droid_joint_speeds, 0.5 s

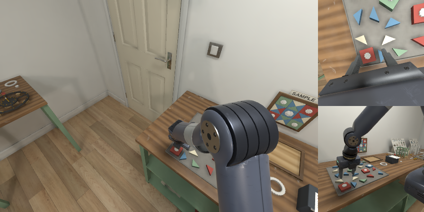R joints -55 47 91 -28 33 72, 392 375 86, 33 3 -95, 8 -100 0, 63. Torso joints 541. Base. Camera 3 208 771, 55 46 -70, 65 -76 0

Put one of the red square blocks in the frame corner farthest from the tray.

[-0.08, 0.17, -0.09, -0.18, -0.05, 0.24, 0.43, 0.000, 0.000, 0.000, 0.000]
